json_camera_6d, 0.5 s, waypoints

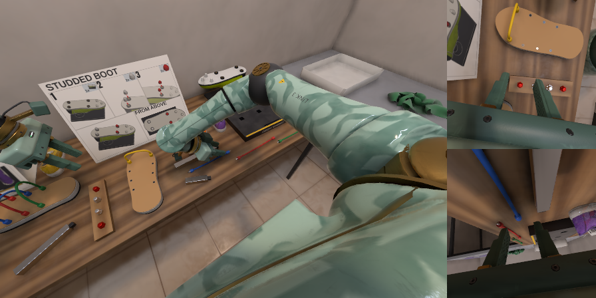R -18 -1 607, 63 13 77, -51 -68 53, 40. L -417 30 440, 30 46 83, 44 71 -55, 40. Base. Camera 1328, 0 -61 -79
{"right": {"position": [-0.018, -0.001, 0.607], "rotation": [-0.586, 0.725, 0.362, -0.509, -0.677, 0.532], "gripper": 0.040}, "left": {"position": [-0.417, 0.030, 0.440], "rotation": [0.843, -0.538, -0.010, 0.443, 0.705, -0.553], "gripper": 0.040}, "base": [0.000, 0.000, 0.000]}

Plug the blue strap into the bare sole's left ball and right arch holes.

{"right": {"position": [-0.019, 0.003, 0.613], "rotation": [-0.589, 0.721, 0.365, -0.507, -0.681, 0.528], "gripper": 0.040}, "left": {"position": [-0.418, 0.030, 0.440], "rotation": [0.843, -0.538, -0.011, 0.443, 0.705, -0.553], "gripper": 0.040}, "base": [0.000, 0.000, 0.000]}
